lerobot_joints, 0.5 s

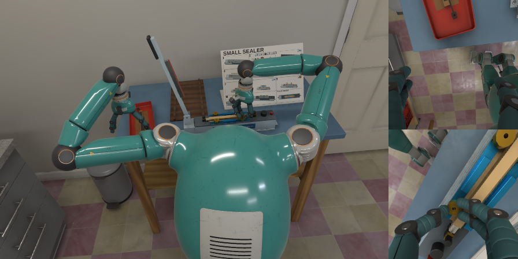R joints 139 58 -81 121 116 -85 47, 375 -53 91, -1 1 -100, 71 71 0, 11, tips 0 -15 145, 12 13 146, -12 14 146. L joints 127 147 -54 136 -45 115 -60, 183 404 174, 0 0 -100, 0 -100 0, 126, tips 0 75 145, 12 -74 147, -12 -74 147. Torso joints 353. Base. Camera -548 11 826, 74 13 -66, 11 -99 -8
{"right_j1.pos": 138.6, "right_j2.pos": 58.1, "right_j3.pos": -80.5, "right_j4.pos": 120.9, "right_j5.pos": 115.7, "right_j6.pos": -85.2, "right_j7.pos": 47.1, "right_grip.pos": 9, "right_thumb_x.pos": 0.0, "right_thumb_y.pos": -14.9, "right_thumb_z.pos": 144.9, "right_index_x.pos": 11.5, "right_index_y.pos": 12.7, "right_index_z.pos": 145.9, "right_middle_x.pos": -11.5, "right_middle_y.pos": 13.8, "right_middle_z.pos": 146.0, "left_j1.pos": 126.5, "left_j2.pos": 146.7, "left_j3.pos": -54.3, "left_j4.pos": 136.5, "left_j5.pos": -44.8, "left_j6.pos": 115.2, "left_j7.pos": -60.3, "left_grip.pos": 100, "left_thumb_x.pos": 0.0, "left_thumb_y.pos": 75.1, "left_thumb_z.pos": 145.5, "left_index_x.pos": 11.5, "left_index_y.pos": -74.0, "left_index_z.pos": 146.6, "left_middle_x.pos": -11.5, "left_middle_y.pos": -74.0, "left_middle_z.pos": 146.6, "t1.pos": 353.2, "forward.pos": 0.0, "left.pos": 0.0, "turn_left.pos": 0.0}

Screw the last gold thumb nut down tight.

{"right_j1.pos": 140.6, "right_j2.pos": 58.2, "right_j3.pos": -83.4, "right_j4.pos": 121.2, "right_j5.pos": 116.1, "right_j6.pos": -83.3, "right_j7.pos": 71.4, "right_grip.pos": 0, "right_thumb_x.pos": 0.0, "right_thumb_y.pos": -10.5, "right_thumb_z.pos": 143.7, "right_index_x.pos": 11.5, "right_index_y.pos": 11.4, "right_index_z.pos": 145.3, "right_middle_x.pos": -11.5, "right_middle_y.pos": 10.7, "right_middle_z.pos": 145.4, "left_j1.pos": 126.4, "left_j2.pos": 146.5, "left_j3.pos": -54.2, "left_j4.pos": 136.5, "left_j5.pos": -44.7, "left_j6.pos": 115.2, "left_j7.pos": -60.1, "left_grip.pos": 100, "left_thumb_x.pos": 0.0, "left_thumb_y.pos": 75.1, "left_thumb_z.pos": 145.5, "left_index_x.pos": 11.5, "left_index_y.pos": -74.0, "left_index_z.pos": 146.6, "left_middle_x.pos": -11.5, "left_middle_y.pos": -74.0, "left_middle_z.pos": 146.6, "t1.pos": 353.0, "forward.pos": 0.0, "left.pos": 0.1, "turn_left.pos": 0.0}
